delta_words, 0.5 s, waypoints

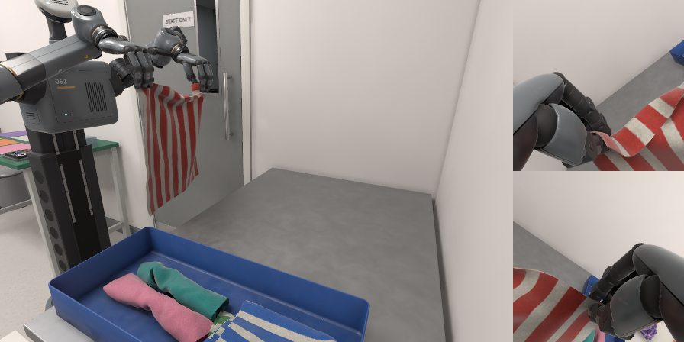R -301 23 789, 28 96 -9, 83 -29 -47, 0, tips 17 45 121, 24 56 124, 6 55 124, -13 52 121. L -187 45 994, 24 96 -13, -84 28 46, 0, tips 16 -42 123, 24 -53 124, 6 -53 124, -13 -48 121. Base. Camera 1260, 0 32 95, 100 0 0

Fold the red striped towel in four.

R right 5 down 3 near 3 tipaway 0t502512494i499490496m500497498r500500500 L right 5 down 3 near 3 tipaway 0 open 1t504479491i499512495m500506497r500500500 B501500500
